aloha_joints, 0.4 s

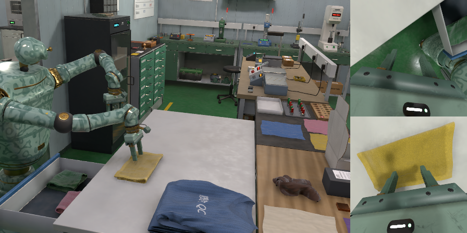R joints 87 -9 -64 39 83 -105 -101, 664 4 866, 21 -1 -98, -7 -100 0, 60. L joints 134 54 -121 118 -104 93 -15, 450 258 960, 1 0 -100, -71 -71 -1, 60. Torso joints 249. Base. Camera 1112 -1409 1599, -18 92 -34, 98 21 5
[2.337, 0.948, -2.119, 2.067, -1.817, 1.620, -0.265, 0.55, 1.510, -0.149, -1.110, 0.673, 1.443, -1.825, -1.764, 0.55, 0.249, 0.000, 0.000, 0.000]

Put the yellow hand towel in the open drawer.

[2.337, 0.949, -2.118, 2.067, -1.816, 1.620, -0.265, 0.55, 1.517, -0.165, -1.113, 0.635, 1.424, -1.781, -1.832, 0.55, 0.249, 0.000, 0.000, 0.000]
